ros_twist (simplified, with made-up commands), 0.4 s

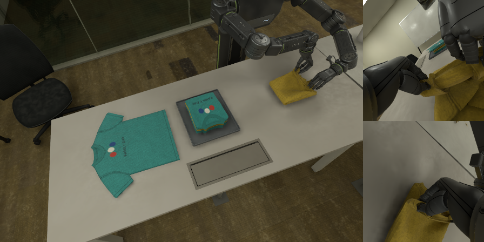R 389 151 87, -1 -42 -91, 31 86 -40, 0, tips 12 30 105, 18 43 106, 4 43 105, -11 39 102, -23 40 92. L 515 143 87, -3 -50 -87, -21 85 -48, 0, tips 12 -31 105, 18 -43 106, 4 -44 107, -11 -39 103, -23 -40 92. Base. Camera 1070 -685 997, -55 9 -83, 31 95 -10

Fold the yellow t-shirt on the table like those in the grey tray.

right_twist: {linear: {x: 0.000, y: 0.021, z: -0.059}, angular: {x: -0.01, y: 0.00, z: 0.00}}
right_gripper: {position: 0.000}
right_thumb: {thumb_x: 0.000, thumb_y: 0.000, thumb_z: 0.000}
right_index: {index_x: 0.000, index_y: 0.000, index_z: 0.000}
right_middle: {middle_x: 0.000, middle_y: 0.000, middle_z: 0.000}
right_ring: {ring_x: 0.000, ring_y: 0.000, ring_z: 0.000}
right_little: {little_x: 0.000, little_y: 0.000, little_z: 0.000}
left_twist: {linear: {x: 0.001, y: 0.021, z: -0.059}, angular: {x: 0.00, y: 0.00, z: 0.00}}
left_gripper: {position: 0.000}
left_thumb: {thumb_x: 0.000, thumb_y: 0.000, thumb_z: 0.000}
left_index: {index_x: 0.000, index_y: 0.000, index_z: 0.000}
left_middle: {middle_x: 0.000, middle_y: 0.000, middle_z: 0.000}
left_ring: {ring_x: 0.000, ring_y: 0.000, ring_z: 0.000}
left_little: {little_x: 0.000, little_y: 0.000, little_z: 0.000}
cmd_vel: {linear: {x: 0.000, y: 0.000}, angular: {z: 0.000}}
